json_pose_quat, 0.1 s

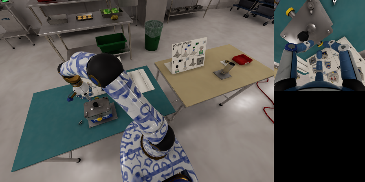R 467 314 222, 0 -1 -100, 93 36 0, 28, tips 0 -26 145, 17 10 145, -18 10 145. Base. Head -20 54. Camera 8 126 809, 55 -20 -81, -34 -94 0
{"arm": {"position": [0.467, 0.314, 0.222], "rotation": [0.004, 0.566, 0.824, -0.003], "gripper": 0.028, "thumb": [0.000, -0.026, 0.145], "index": [0.017, 0.010, 0.145], "middle": [-0.018, 0.010, 0.145]}, "base": [0.000, 0.000, 0.000], "head": [-0.351, 0.951]}

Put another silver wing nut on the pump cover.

{"arm": {"position": [0.448, 0.369, 0.212], "rotation": [0.002, 0.512, 0.859, -0.001], "thumb": [0.000, -0.025, 0.146], "index": [0.019, 0.011, 0.145], "middle": [-0.019, 0.011, 0.145]}}
